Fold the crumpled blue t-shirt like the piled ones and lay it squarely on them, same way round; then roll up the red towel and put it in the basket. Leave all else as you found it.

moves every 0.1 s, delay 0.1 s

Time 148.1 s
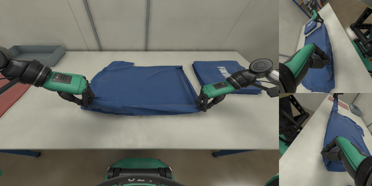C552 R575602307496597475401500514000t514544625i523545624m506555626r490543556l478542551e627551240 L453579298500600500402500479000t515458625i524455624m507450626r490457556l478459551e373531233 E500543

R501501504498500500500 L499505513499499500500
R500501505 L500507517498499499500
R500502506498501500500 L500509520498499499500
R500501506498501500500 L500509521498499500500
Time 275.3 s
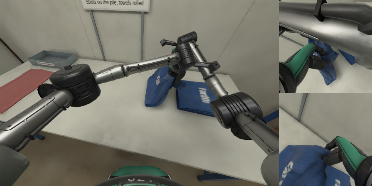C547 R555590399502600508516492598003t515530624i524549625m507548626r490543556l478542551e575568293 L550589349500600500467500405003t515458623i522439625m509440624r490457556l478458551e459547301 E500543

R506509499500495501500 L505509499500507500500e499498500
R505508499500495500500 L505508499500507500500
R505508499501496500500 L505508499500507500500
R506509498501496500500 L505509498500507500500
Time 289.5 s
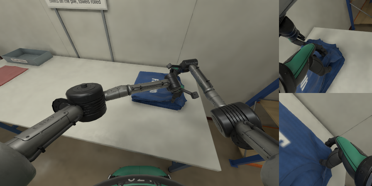C547 R564621401500600507496493600048t515514624i523578625m506578625r490541563l479539559e576574289 L557621348501600500434500425047t515485624i524422625m506423625r490460566l478460557e463561297 E500543

R500499502t500504500 L498499498t500498500
R500499502t500506500m500498500r500499501l501500500 Lt500499500
R500499502t501510499i500497499m500496499r500499499l501500498 L498499498l501501501
R500498503t501512498i500495499m500494499r500500497l501500497
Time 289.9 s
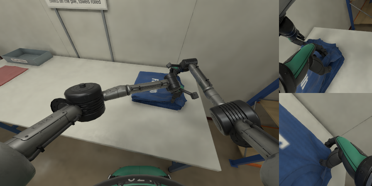C547 R564621402500600507496493600044t515517624i524576626m506576625r490541565l479539560e575573290 L556621348501600500434500425044t515483624i524424625m506423625r490460566l478460559e462561297 E500543

Rt500507499m500496499 L498499498
R500499502t500502500i500498500m500498500r500500497l501500497 L498499498
R500500502r500500497 L499499498
Rt500499501r500501498l500501498
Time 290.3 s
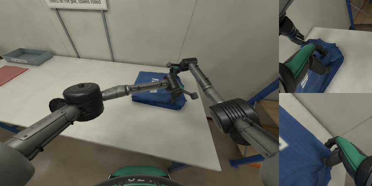C547 R564620403500600507496493600030t516526623i524572625m506571624r490541562l479539557e574572291 L556620347501600500434501425044t515483624i524424625m506423625r490460566l479461560e460561297 E500543

Rt500499500r500501500
R500499500t500499500r500500501l500500501
Rr500500502
Rl500500502
R499497500t500499501r500500502 L499497500
R499493500m500500501l500500501 L499493499
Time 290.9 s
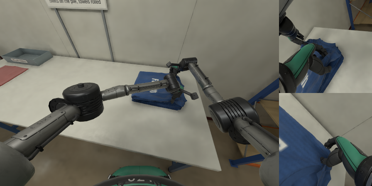C547 R564620403500600507496493600032t515524624i524572625m506571625r490541562l479540556e574571292 L556620347501600500434500425044t515483624i524424625m506423625r490460566l479461560e460561297 E500543

R500489500r500499502 L500489500
R501486500l500500501 L500487500
R500484499m500499500 L500484499
R500483500t500497500i500501501m500502500r500500502l500500502 L500483500
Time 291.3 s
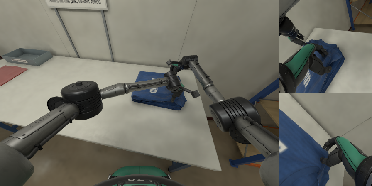C547 R564616403500600507496493600033t515523625i524572625m506571625r490540564l478540558e575571292 L556616346501600500434501425044t515483624i524424625m506424625r490460566l479461560e460559298 E500543

R500483500t500494500i500505501m500505500 L500482500
R500482500i500504500 L500482500
R500484499 L500484500
R500486499l501499500 L500487500
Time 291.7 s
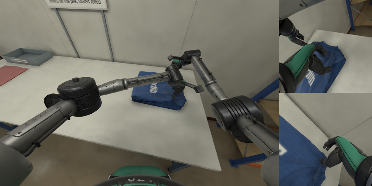C547 R564609403500600507496493600041t515519625i524575626m506575625r490540566l478540559e576569292 L556609346501600500434501425044t515483624i524424625m506424625r490460566l479461560e459556299 E500543

R500489500 L500490500
R500493500 L500492500
R500496500 Le500494502
hold
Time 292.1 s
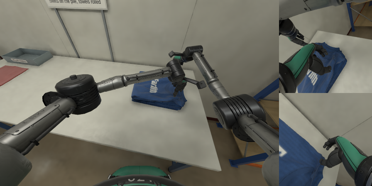C547 R564604403500600507496493600043t515518625i524576625m506576625r490540566l479539559e577568293 L556604347501600500434500425044t515483624i524424625m506424625r490460566l479461560e459555299 E500543

hold
hold
R501497497 L494497500500499500500e494495502
R503494494499500500500 L486493500500497500500e486493504
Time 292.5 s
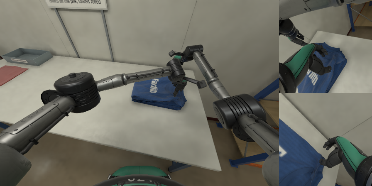C547 R564604403500600507496493600043t515517625i524576625m506576625r490540566l479539559e577568293 L556604347500600500434500425044t515483624i524424625m506424625r490460566l479461560e458553300 E500543

R506490491 L478489500500496500500
R508488488499500500500 L472488500500495500500
R509485486499500500500 L466485501500494500500
R510484484498500500500 L463484501499493501500
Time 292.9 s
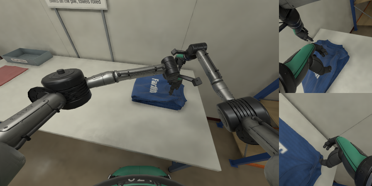C547 R566600400500600506496494600043t515517625i524576625m506576625r490540566l479539559e580570290 L547600347501600501438501421044t515483624i524424625m506424625r490460566l479461560e450551301 E500543

R510485482 L462486501499494501500e468492500
R510488480498500500500 L462488502499494500500
R509490477 L461490503500495500500
R507492475498500500500 L460492503500495501500
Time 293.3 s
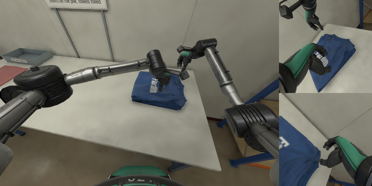C547 R570594392500600504496496600043t515517625i524576625m506576625r490540566l479539559e586572286 L531594347501600500446501416044t515483624i524424625m506424625r490460566l479461560e435549301 E500543

R506495472 L459496504499496501500
R505497470 L459498505499497500500e468497490
R505499469499500500500 L459499505500497500500e468496488
R505498469498501500500 L459499505500497501500e470496487
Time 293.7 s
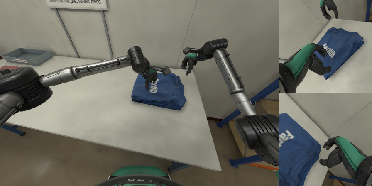C547 R573592380500600503497497600043t515517625i524576625m506576625r490540566l479539559e593576279 L513592349500600500452500413044t515483624i524424625m506424625r490460566l479461560e421548297 E500543

R505498468 L459499505499497501500
R505499469 L459499505499496500500
R506499469 L459499505500496500500
R505498469499501500500 L459499504500497500500
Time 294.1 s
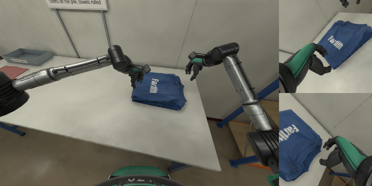C547 R575591367500600502497498600043t515517625i524576625m506576625r490540566l479539559e600580269 L496592351500600500456500410044t515483624i524424625m506424625r490460566l479461560e408548291 E500543

R505498469498501500500 L459499504500497500500
R505498469e515500478 L460499505500497500500
R505499472 L464499505500497500500e481493484
R504499476499501500500 L469499504500497501500
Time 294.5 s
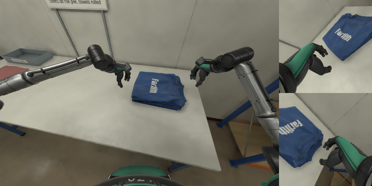C547 R578590353500600501498499600043t515517625i524576625m506576625r490540566l479539559e606581259 L478592353500600500460501408044t515483624i524424625m506424625r490460566l479461560e397547283 E500543

R503499482 L476498503
R502500487 L483500502499499500500
R501500494 L491500501
hold
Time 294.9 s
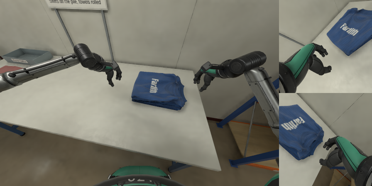C547 R579590345500600501499499600043t515517625i524576625m506576625r490540566l479539559e609582252 L467591354500600500463500407044t515483624i524424625m506424625r490460566l479461560e392545278 E500543

hold
hold
R499500505 L507500500
R497500511 L515500500500502500500
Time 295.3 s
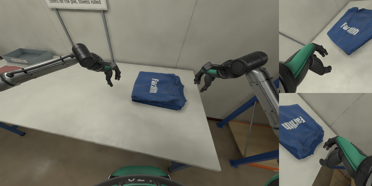C547 R579590345500600500499500600043t515517625i524576625m506576625r490540566l479539559e609582252 L467591354500600500463500407044t515483624i524424625m506424625r490460566l479461560e392545277 E500543

R495501518 L524502500500503500500
R492502523500499500500 L531502500500504500500
R491502527 L537503500500505501500
R491502529500499500500 L541503500501505500500
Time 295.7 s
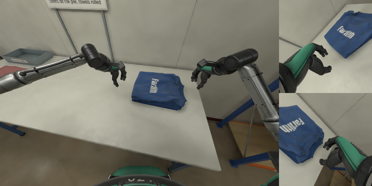C547 R577591352500600500499500600043t515517625i524576625m506576625r490540566l479539559e606581258 L476592354500600500460500409044t515483624i524424625m506424625r490460566l479461560e397546282 E500543

R491503530 L542502500501505500500e526501520
R491503531 L542502499500505500500
R490502531501499501500 L542502500500505500500
R490502531 L542503500500505500500
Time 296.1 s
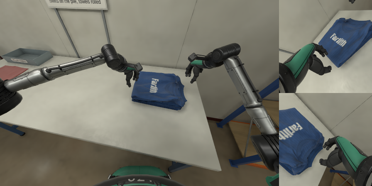C547 R573592365500600499498501600043t515517625i524576625m506576625r490540566l479539559e600580269 L494593355499600500453500412044t515483624i524424625m506424625r490460566l479461560e408547291 E500543

R490503531 L541503499501506500500
R490503530500499500500 L541503499501506500500
R490503529 L541503499500505499500e531500511
R490504528 L542504499500505499500e533499510
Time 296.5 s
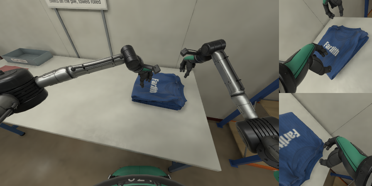C547 R568593378500600499496501600043t515517625i524576625m506576625r490540566l479539559e592576279 L512594355499600500445500416044t515483624i524424625m506424625r490460566l479461560e422549297 E500543

R489506525 L542505498501505500500
R488508522 L541507497501504500500
R487511518 L540508497500504500500
R487513515 L539510497500504499500
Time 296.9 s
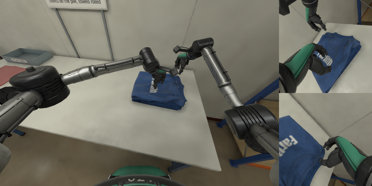C547 R564596389500600498496502600043t515517625i524576625m506576625r490540566l479539559e584572287 L530597354499600500440499420044t515483624i524424625m506424625r490460566l479461560e437549301 E500543

R488516513 L537513496501504499500
R488517512 L533516496501503500500
R490518509 L526517497501502500500e525504497
R493518506 L519517498501502499500e519504497
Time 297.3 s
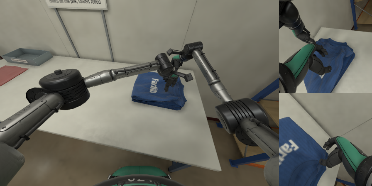C547 R558602395500600499496501600043t515517625i524576625m506576625r490540566l479539559e578570291 L546603353499600500435499424044t515483624i524424625m506424625r490460566l479461560e452552301 E500543

R497516503 L510516499e511505498
R498514501 L503514499
R499509500 L500508500500500500500
hold
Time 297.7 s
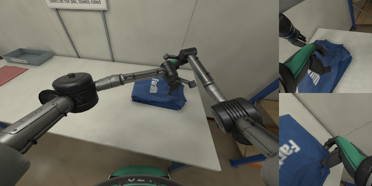C547 R556610397500600499496501600043t515517625i524576625m506576625r490540566l479539559e575571291 L551610352500600500434500425044t515483624i524424625m506424625r490460566l479461560e457554300 E500543

L500500500
R501499499
hold
R500501500 L499501500
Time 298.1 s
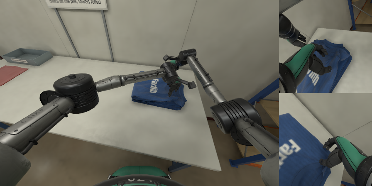C547 R557610397500600499496501600043t515517625i524576625m506576625r490540566l479539559e575572291 L551610352499600500434500425044t515483624i524424625m506424625r490460566l479461560e457554300 E500543

R500503500 L500502500
R500504500 L500504499
R500504500 L500505499
R500505500 L500505499
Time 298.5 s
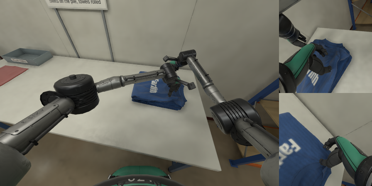C547 R557612397500600499496501600043t515517625i524576625m506576625r490540566l479539559e575572291 L551612352499600500434500425044t515483624i524424625m506424625r490460566l479461560e457555300 E500543

R500505500 L500505500
R500505499 L500505500
R500505500 L499506499
R500506500 L500506499
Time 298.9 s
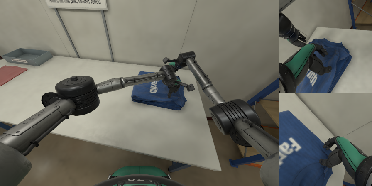C547 R556614397500600499496501600043t515517625i524576625m506576625r490540566l479539559e575572290 L551614352500600500434500425044t515483624i524424625m506424625r490460566l479461560e458556299 E500543

R500505500 L500505499
R500505500 L500505499
R500505500 L500505500
R500505500 L500506500
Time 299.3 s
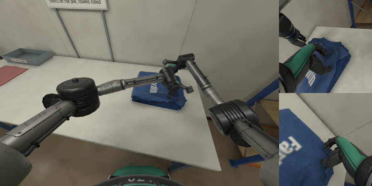C547 R557617397500600499496501600043t515517625i524576625m506576625r490540566l479539559e575573290 L551617352499600500434500425044t515483624i524424625m506424625r490460566l479461560e458557299 E500543

R500505500 L500506499
R500505500 L500505499
R500506500 L500505500
R500505500 L499505500
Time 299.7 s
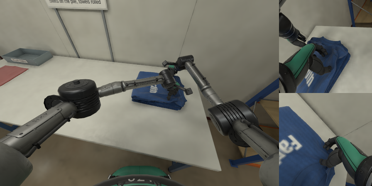C547 R557619397500600499496501600043t515517625i524576625m506576625r490540566l479539559e574573290 L551619352500600500434500425044t515483624i524424625m506424625r490460566l479461560e458558298 E500543

R500504499 L500504499
R499503499 L500503499
hold
hold
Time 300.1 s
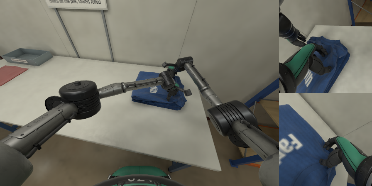C547 R557621397500600499496501600043t515517625i524576625m506576625r490540566l479539559e574574290 L551621352499600500434500425044t515483624i524424625m506424625r490460566l479461560e458559298 E500543

R500500500
hold
Rm501501500 Lt500503500i500497500m500497500
R501500500
R502501500 L501501500t499504500
R503502499 L502501499
R503502499 L504501498
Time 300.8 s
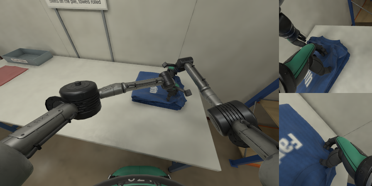C547 R557621397500600499496501600044t515517625i524576625m507576625r490540566l479539559e574574290 L551621352500600500434500425049t515486624i524421625m506421625r490460566l479461560e459559298 E500543

R504501499 L504501498t500501501
R506501499m499500500 L505501498
R506501498 L505500497
R506501498 L506500497t501499500
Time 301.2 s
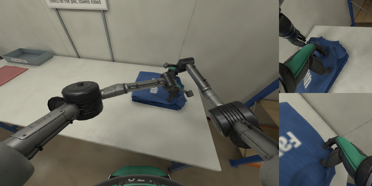C547 R559622397500600500496500600044t515517625i524576625m507577625r490540566l479539559e575574290 L553622351499600500434500425051t514487625i524421625m506421625r490460566l479461560e460560298 E500543

R506500498 L506500497
R507500498 L506500497
R506500499i500500501m500499500 L505500497t502499499
R505500499 L505500497
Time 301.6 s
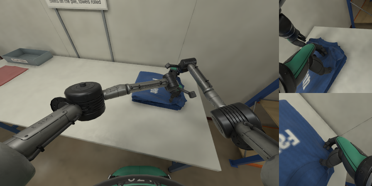C547 R561622396500600500496500600044t515517625i524576625m506577625r490540566l479539559e576575289 L555621350500600500434500425050t514487625i524421625m506421625r490460566l479461560e462560297 E500543

R505500499 L505500498t502499500
R505501498 L505500498
R504501499 Li500499500
R503500499 L502500499
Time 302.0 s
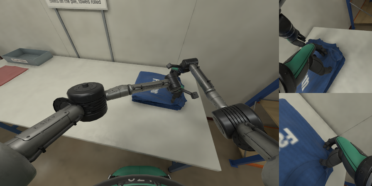C547 R563622396500600500496500600044t515517625i524577626m506576625r490540566l479539559e577575288 L557622349500600500434500425050t516486624i524421625m506421625r490460566l479461560e464560297 E500543

R502500500i500499500 Lt500499500
Ri500499499
hold
hold
Lt500499500
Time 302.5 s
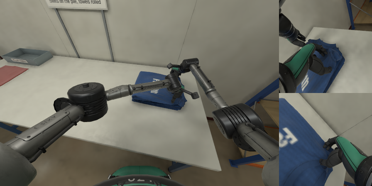C547 R564622396500600499496500600044t515517625i524576625m506576625r490540566l479539559e578575288 L558622349500600500434500425050t515486624i524421625m506421625r490460566l479461560e464560297 E500543

Rm500501500
hold
Ri499499500
R501500499m499501500 L501499499
R503500499 L503499499
R504501499 L504500499500501500500t500499500
R505501499 L505500499
R505500499 L505500499500501500500
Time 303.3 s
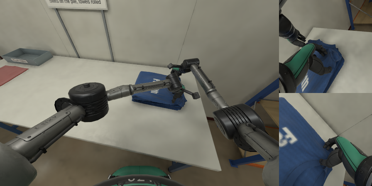C547 R565622395500600499496500600044t515517625i523576625m506577625r490540566l479539559e578575288 L559621348499600500433500426050t515485624i524421625m506421625r490460566l479461560e465560296 E500543

R506500498 L506500498500502500500
R506500498m501500500 L506500498
R506500499i501500500 L506500498500502499500
R505500499m501499500 L505500499
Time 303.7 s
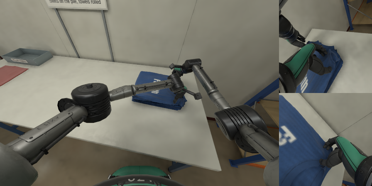C547 R567622395500600499496501600044t515517625i523576625m506577625r490540566l479539559e579575287 L561621348500600500432500427049t515485624i524421625m506421625r490460566l479461560e467560296 E500543

R505500499 L505500499500501500500t500500499
R504500499 L504499499500501500500
R503500499i499501500 L503499499
R502500499m499500500
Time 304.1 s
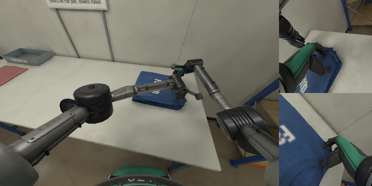C547 R569622394500600499496501600043t515517625i524576625m507576625r490540566l479539559e580575287 L563621347500600500430500428050t515486624i524421625m506421625r490460566l479461560e469560295 E500543

hold
Lt501500501
hold
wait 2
R500493500i500500501 L500493500
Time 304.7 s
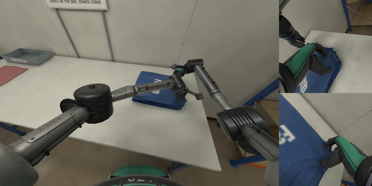C547 R569622394500600499496501600044t515517625i523577625m506576625r490540566l479539559e581575287 L563621347500600500430500428050t515486624i524421625m506421625r490460566l479461560e469560295 E500543

R501484500500499500500m500500501 L501485500
R501474500i500499500 L501475500500501500500e496486506
R501467500 L500468499
R502464498m500500499 L495465499
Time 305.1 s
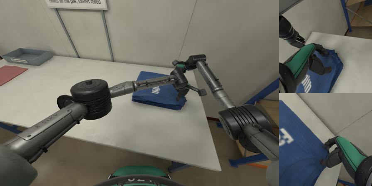C547 R569614394500600500495500600044t515517625i523576626m506576626r490540566l479539559e582574287 L563613347500600500430500429050t515486625i524420625m506421625r490460566l479461560e468557296 E500543

R503465497501500500500 L489466499500498500500
R503472495 L477473500500496500500
R505481492 L466481501500495500500
R506486490 L459486501499494501500e461494507
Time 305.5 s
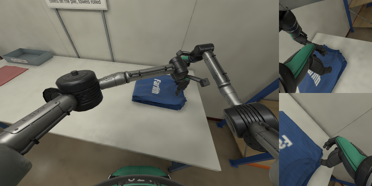C547 R571601393500600501495499600043t515517625i523576625m506576625r490540566l479539559e585572287 L556601347500600501433501426050t515486625i524420625m506421625r490460566l479461560e461552300 E500543

R506487490 L457488501499493501500e460493504
R506488490 L457488501499493500500
R506488489 L457488501500493500500
R505490486 L457490501499494501500
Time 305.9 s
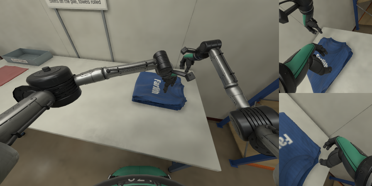C547 R574595388500600501495499600043t515517625i523576625m506576625r490540566l479539559e589572285 L538595347501600501440501420050t515486625i524420625m506421625r490460566l479461560e444550302 E500543

R505491482 L457492503499494501500
R504495477499501499500 L456496504499495500500e463496493
R503497473e518507481 L455499505500496500500
R503498471 L455499505500496501500
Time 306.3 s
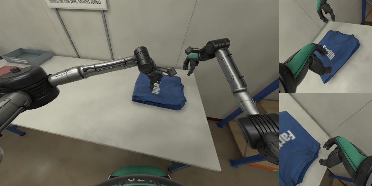C547 R576592380501600500496500600044t515517625i523576625m506576625r490540566l479539559e593575280 L519592349500600500447501415050t515486625i524420625m506421625r490460566l479461560e427549299 E500543

R503498470 L456499505499496501500
R503498470500501501500 L457499506499495500500
R503498471 L457499506500495500500
R503498471 L456499505500496500500
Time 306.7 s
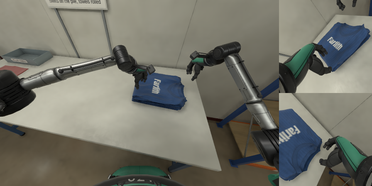C547 R577592367500600501497499600044t515517625i523576625m506576625r490540566l479539559e601578270 L500592351500600500453500412050t515486625i524420625m506421625r490460566l479461560e413548294 E500543

R503498471499500500500 L456499506500496500500e472494482
R503498470499501500500 L456499506500496501500
R504498471 L457498505499496501500
R503499474 L460499505499496500500
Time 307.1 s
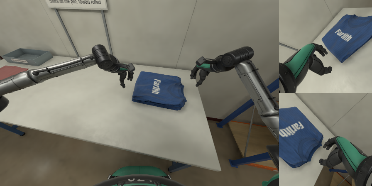C547 R578591355500600501498499600044t515517625i523576625m506576625r490540566l479539559e607580260 L482592353500600501458500409050t515486625i524420625m506421625r490460566l479461560e401547286 E500543

R502499478 L466499505500497500500
R502499483499501500500 L474499503500498500500
R501499488 L482500502500498500500
R501499494 L491500501
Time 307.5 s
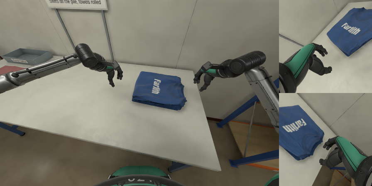C547 R579590346500600500499500600044t515517625i523576625m506576625r490540566l479539559e611580252 L468591355500600500462500407050t515486625i524420625m506421625r490460566l479461560e393546279 E500543

hold
hold
R500500500
E501500
E514499
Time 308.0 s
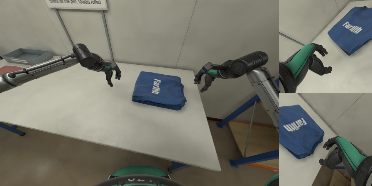C547 R579590345500600500499500600044t515517625i523576625m506576625r490540566l479539559e611580251 L467592355500600500463500407050t515486625i524420625m506421625r490460566l479461560e392546278 E500543

E539498
E571497
E602496
E628496
